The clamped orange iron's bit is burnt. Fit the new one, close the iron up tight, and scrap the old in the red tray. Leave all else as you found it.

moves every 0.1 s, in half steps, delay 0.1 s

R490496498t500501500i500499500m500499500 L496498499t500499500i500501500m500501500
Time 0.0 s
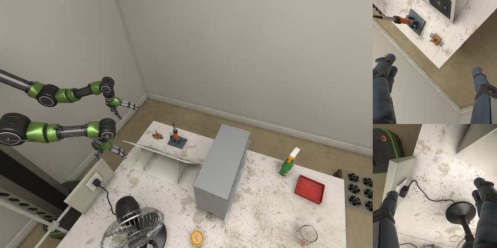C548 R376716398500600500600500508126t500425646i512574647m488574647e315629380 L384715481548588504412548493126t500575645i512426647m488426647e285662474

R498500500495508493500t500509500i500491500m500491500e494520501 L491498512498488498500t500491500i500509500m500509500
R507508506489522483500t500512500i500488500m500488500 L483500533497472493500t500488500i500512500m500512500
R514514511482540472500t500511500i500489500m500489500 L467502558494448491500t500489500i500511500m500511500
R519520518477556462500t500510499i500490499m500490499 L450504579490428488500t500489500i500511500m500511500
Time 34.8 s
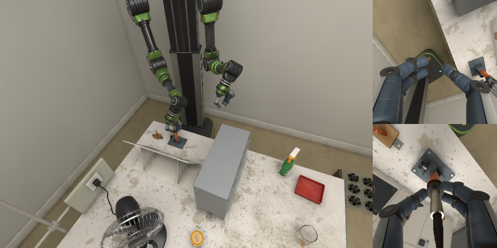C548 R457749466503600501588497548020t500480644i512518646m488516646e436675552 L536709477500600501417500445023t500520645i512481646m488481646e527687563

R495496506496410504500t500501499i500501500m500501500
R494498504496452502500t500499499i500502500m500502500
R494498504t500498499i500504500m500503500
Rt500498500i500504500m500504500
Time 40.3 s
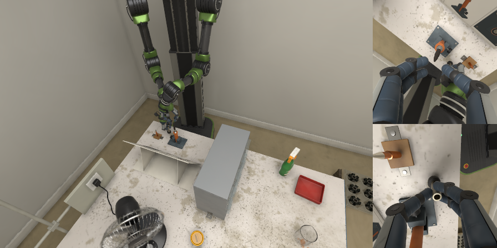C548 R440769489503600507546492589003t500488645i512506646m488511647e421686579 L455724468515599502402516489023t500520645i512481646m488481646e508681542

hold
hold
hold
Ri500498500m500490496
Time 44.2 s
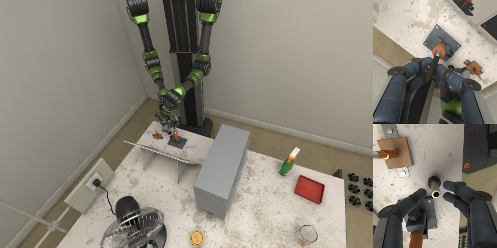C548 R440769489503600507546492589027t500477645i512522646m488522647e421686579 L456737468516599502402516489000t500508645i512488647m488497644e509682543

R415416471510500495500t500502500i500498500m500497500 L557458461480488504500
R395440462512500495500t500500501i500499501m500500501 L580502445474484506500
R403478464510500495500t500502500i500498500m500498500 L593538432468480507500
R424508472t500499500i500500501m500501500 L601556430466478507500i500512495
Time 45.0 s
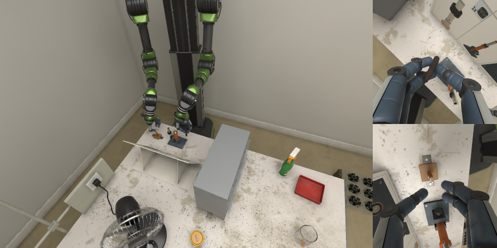C548 R421757481508599514545484588023t500479645i512519647m488520647e418685574 L478738451511597479405505470000t500508645i512488648m488497644e518685550

L601572430462478507500
L593576434464478507500
L572576452472484504500
L550570470
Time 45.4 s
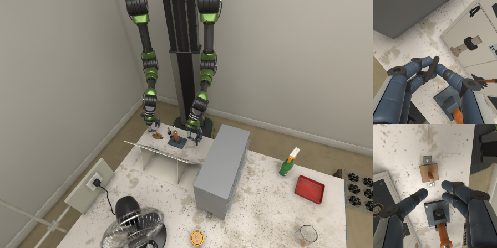C548 R420757481507599514545484588023t500479645i512520647m488520647e418685574 L493749439511592463409495460000t500508645i512488648m488497644e521685551

L527550486
L512528495t500494498
hold
hold
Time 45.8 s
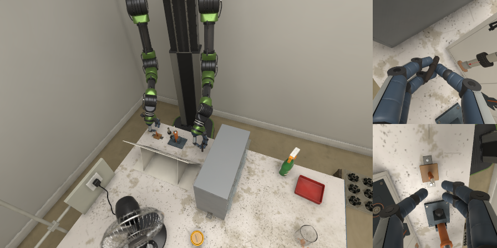C548 R420758481507599514545484588023t500479645i512520647m488520647e418685574 L500758435512589457410491456000t500508645i512488648m488497644e522685549

hold
hold
R496516502t500501500i500499500m500498500
R492536505t500504499i500496499m500496499
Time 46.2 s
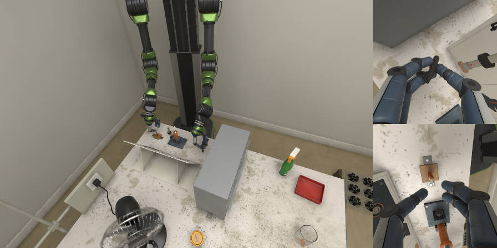C548 R420757481507599514545484588023t500479645i512520647m488520647e418685574 L500758435512589457410491456000t500508645i512488647m488497644e522685549

R492560505t500501500i500499500m500499500
R496574502t500504499i500497499m500497499
R498572502t500502500i500497500m500497500
R500560502t500504500i500496500m500495500
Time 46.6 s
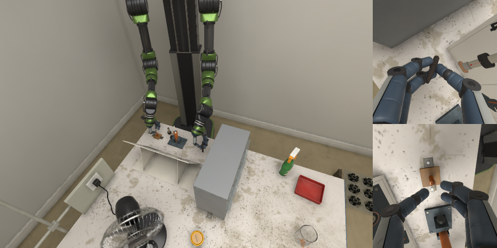C548 R419765481507599514545484588019t500481645i512518646m488517646e418685572 L500758435512589457410491456000t500508645i512488647m488497644e522685549

R500538502t500503501i500496501
R500520502t500503500i500496500m500496500
Rt500504500i500495500m500495500
Rt500504500i500495500
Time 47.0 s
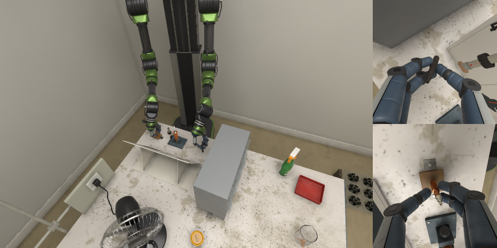C548 R419773481507599514545484588010t500485645i512513647m488513646e418684570 L500758435512589457410491456000t500508645i512488647m488497644e522685549

Rt500504500i500495500m500495500
Rt500499500i500500499m500495500
Ri500500499m500495500
Rt500503499i500496498m500499499
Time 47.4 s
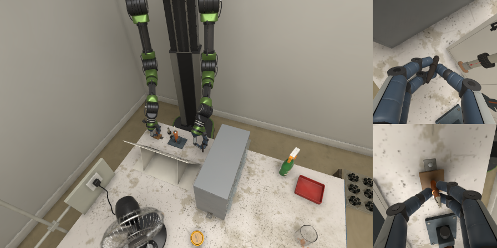C548 R419773481507599514545484588004t500488646i512511647m488507647e418684570 L500758435512589457410491456000t500508645i512488647m488497644e522685549

Rt500508497i500493498m500498498
Rt500510496i500491497m500497497
Rt500508497
R500494502t500506498i500490497m500498499
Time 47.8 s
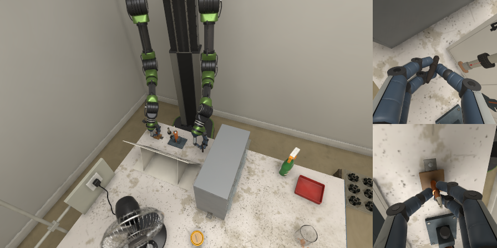C548 R419773481507599514545484588000t500490644i512511647m488504645e418684570 L500758435512589457410491456000t500508645i512488647m488497644e522685549

R500470502
R502442502i500490496
R508406499
R518380495
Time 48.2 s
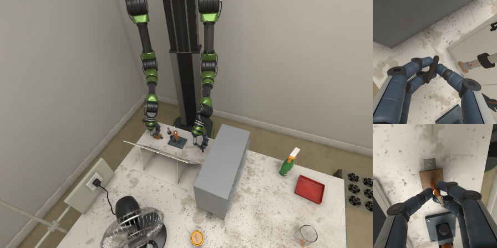C548 R419770481507599514545484588000t500490645i512511647m488502644e418684571 L500758435512589457410491456000t500508645i512488647m488497644e522685549

R535368487
R553366480
R574376472
R589388465
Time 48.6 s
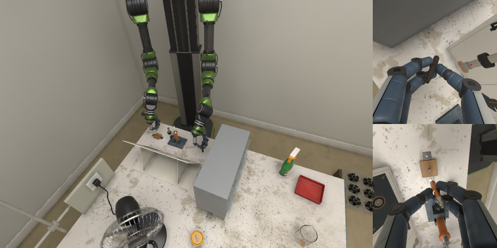C548 R424751479507599513545485588000t500490645i512510647m488502644e419685573 L500758435512589457410491456000t500508645i512488647m488497644e522685549

R603402458
R611412455
R617418454
R617426454
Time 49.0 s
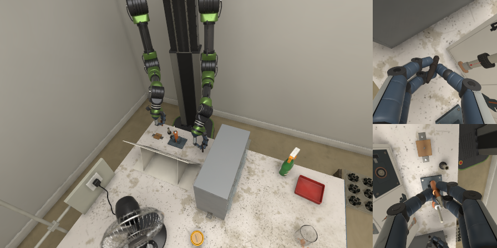C548 R438735473507599514545485588000t500490645i512510647m488502644e423683565 L500758435512589457410491456000t500508645i512488647m488497644e522685549

R599456462
R576488472
R545506484
R521506492
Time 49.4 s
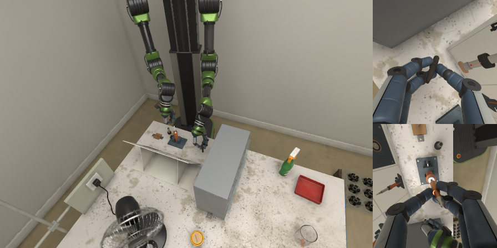C548 R455727467507599514545484588000t500490645i512510647m488502644e430678556 L500758435512589457410491456000t500508645i512488647m488497644e522685549

L498498502
hold
hold
hold
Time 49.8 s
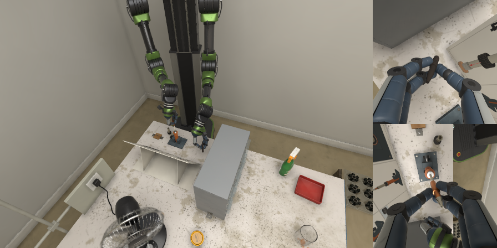C548 R457728465507599514545484588000t500490645i512510647m488502644e431677554 L500758435512589457410491456000t500508645i512488647m488497644e522685549

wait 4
R496502502
R496506502
R498510502502500500500 Lt500495498i500513495
R498512502
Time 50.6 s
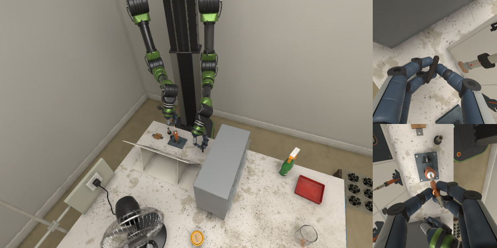C548 R457729465507599514545484588000t500490645i512510647m488502644e431677554 L500758435512589457410491456000t500508645i512488647m488497644e522685549

R498514502t500505498i500489495
R498514504
R498514504
R500514504
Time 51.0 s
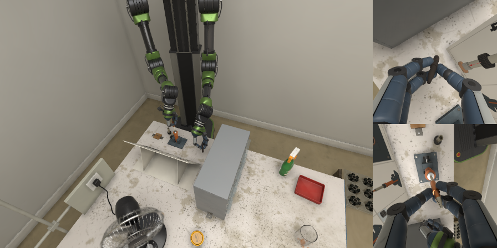C548 R457731465507599515545483588000t500490645i512510647m488502644e431677554 L500758435512589457410491456000t500509646i512489647m488497644e522685549

R500514502
R500516502
R498514502
R498514502
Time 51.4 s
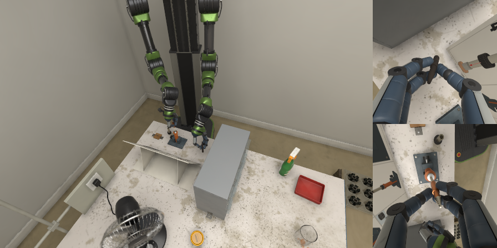C548 R457734465507599515545483588000t500490645i512510647m488502644e431677554 L500758435512589457410491456000t500509646i512489647m488497644e522685549

R498514502
R498514502
R498516502
R498516502
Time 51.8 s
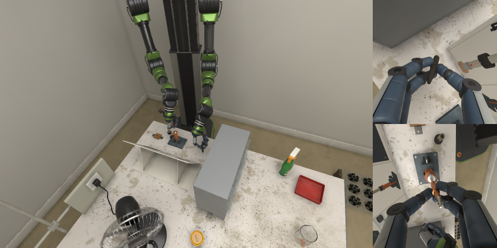C548 R457736465507599515545483588000t500490645i512510647m488502644e431677554 L500758435512589457410491456000t500509646i512489647m488497644e522685549

R498516502
R498514502
R498514502
R498514502
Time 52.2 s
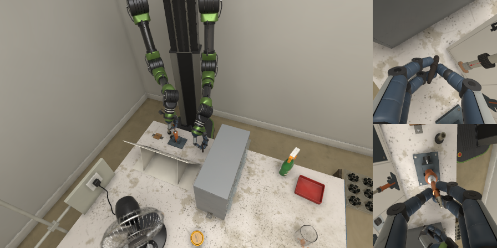C548 R457738465507599515545483588000t500490645i512510647m488502644e431677554 L500758435512589457410491456000t500509646i512489647m488497644e522685549

R498512502500500500500
hold
hold
hold
R498498502
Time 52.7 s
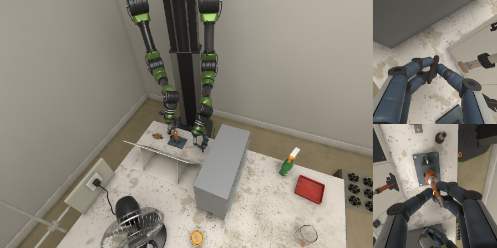C548 R457740465507599515545483588000t500490644i512510647m488502644e431677554 L500758435512589457410491456000t500509646i512489647m488497644e522685549

hold
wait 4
Rt500502499i500494497
R498500502500502500500t500501500i500499500
Rt500499500i500501500m500502500
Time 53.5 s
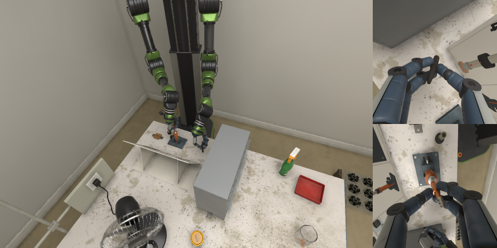C548 R457740465507599515545483588000t500490645i512511647m488502644e431677554 L500758435512589457410491456000t500509646i512489647m488497644e522685549

R498494502500500500500t500497500i500502500m500503500
R498472502t500496500i500503500m500505500
R498442504t500492500i500507499m500511501
R493410513i500507500m500512502
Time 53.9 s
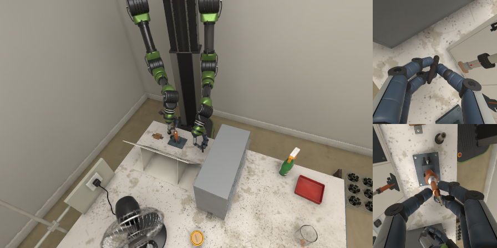C548 R457738465507599515545483588006t500487645i512514647m488506644e431677554 L500758435512589457410491456000t500509646i512489647m488497644e522685549

R482398528498500500500t500494501i500505500m500511503
R462432555494500502500m500507502
R442486581492498505500m500504501
R431538596490500505500
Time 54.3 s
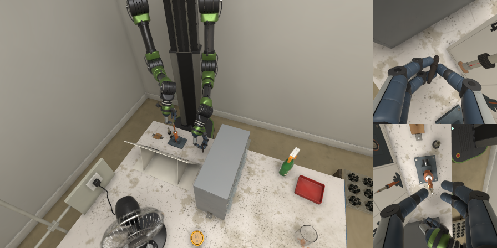C548 R454725470507599513545485588021t500480645i512519647m488517646e430679557 L500758435512589457410491456000t500509646i512489647m488497644e522685549

R429574596490500505500
R440600583492500505500m500501500
R453620566494500502500
R468634547
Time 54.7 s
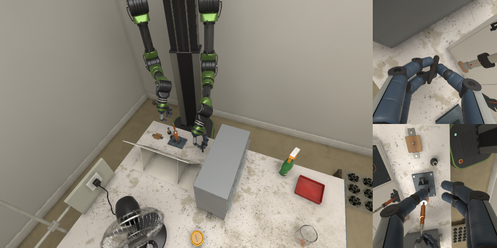C548 R444737483504600508545491589022t500480646i512519647m488519647e423685574 L500758435512589457410491456000t500509646i512489647m488497644e522685549

R478638532
R487624519
R493600513
R497564508
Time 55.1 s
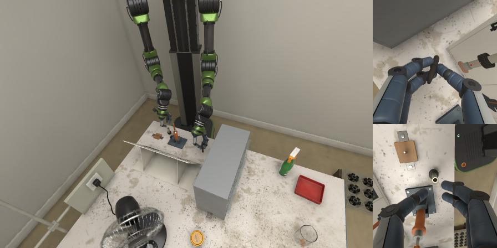C548 R440757488504600508545491589022t500480646i512519647m488519647e421686581 L500758435512589457410491456000t500509646i512489647m488497644e522685549

hold
hold
hold
hold
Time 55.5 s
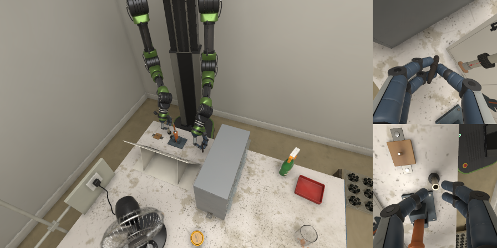C548 R440763488504600508545491589022t500480646i512519647m488519647e421686580 L500758435512589457410491456000t500509646i512489647m488497644e522685549

hold
R500518500
R500534500t500505500i500496500m500496500
R500548502498500502500i500495500m500495500
R500548502t500506500i500495500m500495500
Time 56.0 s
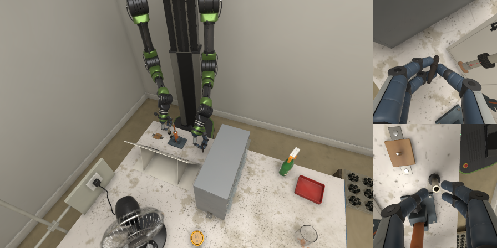C548 R440766488504600508545492589019t500482646i512518647m488518647e421686579 L500758435512589457410491456000t500509646i512489647m488497644e522685549

R500534502t500506500i500495500m500495500
Rt500505500i500495500m500495500
R498508502t500506500i500495500m500495500
Rt500501500i500494500m500499500
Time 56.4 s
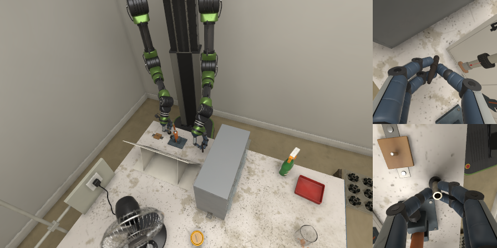C548 R440771488503600507545493589008t500488646i512513647m488513647e422686578 L500758435512589457410491456000t500509646i512489647m488497644e522685549

Rt500503499i500498499m500498499
Rt500506497i500496498m500495498
Rt500509496i500494497m500493497
R500500502i500494497
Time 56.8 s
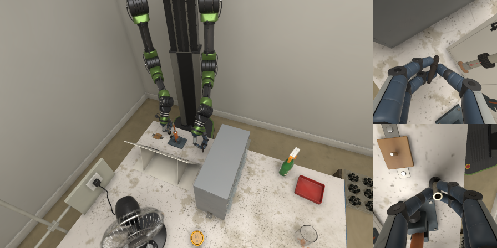C548 R440772488503600507545493589005t500489645i512511647m488512647e422685578 L500758435512589457410491456000t500509646i512489647m488497644e522685549

Rt500508496i500493497m500492497
hold
Rt500508497
hold
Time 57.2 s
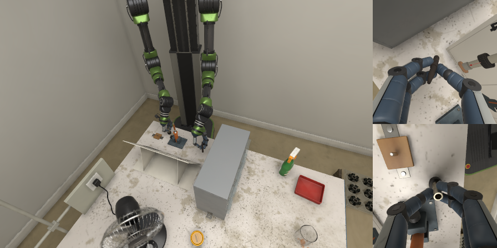C548 R440772488503600507545493589004t500490645i512511646m488512646e422686578 L500758435512589457410491456000t500509646i512489647m488497644e522685549

R500488502
R500472502
R500442502
R500412502
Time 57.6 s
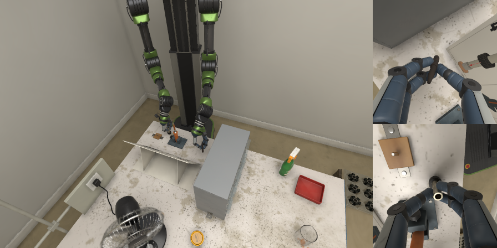C548 R440770488503600507545493589004t500490645i512511646m488512646e422686578 L500758435512589457410491456000t500509646i512489647m488497644e522685549

R502384500
R502368498
R506360496
R509358491
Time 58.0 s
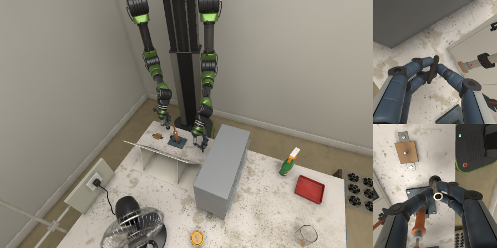C548 R440753488503600506546493589004t500490645i512511646m488512646e420686582 L500758435512589457410491456000t500509646i512489647m488497644e522685549

R515358483
R522360472
R531366459
R542376444
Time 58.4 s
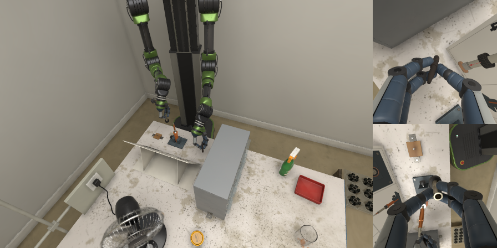C548 R443731485503600506546493589004t500490645i512511646m488511646e421686579 L500758435512589457410491456000t500509646i512489647m488497644e522685549

R551392430
R560408417
R560436417
R549472432
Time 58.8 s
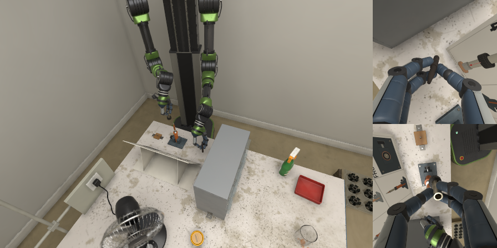C548 R451715473503600507545493589004t500490645i512511646m488511646e427682565 L500758435512589457410491456000t500509646i512489647m488497644e522685549

R532498453
hold
R507504491
hold
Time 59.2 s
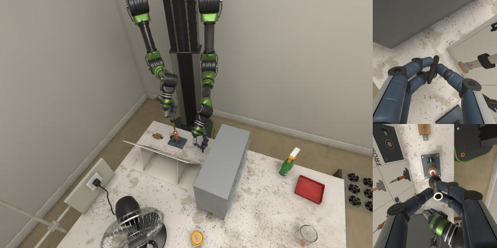C548 R456713466503600507546492589004t500490645i512511646m488511646e432678556 L500758435512589457410491456000t500509646i512489647m488497644e522685549

hold
hold
R500518502
R498536500
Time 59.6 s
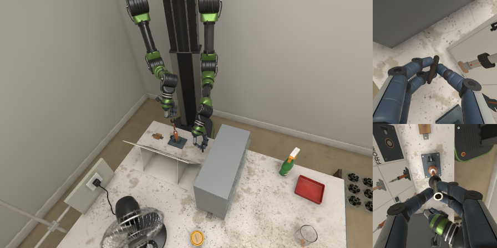C548 R456714465503600507545493589004t500490645i512511646m488511646e432678555 L500758435512589457410491456000t500509646i512489647m488497644e522685549

R498554502
R498562502
R498566502
R498570502
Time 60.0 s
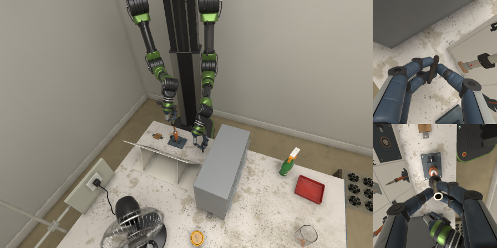C548 R456722465503600507546493589004t500490645i512511646m488511646e431678556 L500758435512589457410491456000t500509646i512489647m488497644e522685549

R498578502
R500584504
R500576504
R500560504t500506498i500495498m500495498
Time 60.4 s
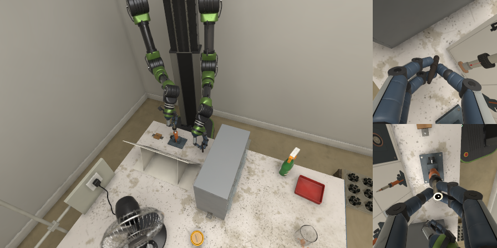C548 R456734465503600507546492589004t500490645i512511646m488511646e431679557 L500758435512589457410491456000t500509646i512489647m488497644e522685549

R498536502t500502499i500498499m500498499
R498518502t500499500i500501500m500501500
Rt500498500i500502500m500502500
Rt500497500i500503500m500503500
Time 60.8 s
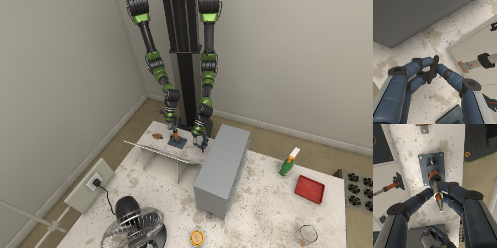C548 R456740465503600507545493589006t500489645i512512647m488513647e431679558 L500758435512589457410491456000t500509646i512489647m488497644e522685549

Rt500496500i500504500m500504500
Rt500487500i500513500m500513500
Rt500486500i500514500m500514500
Rt500489500i500510500m500509500
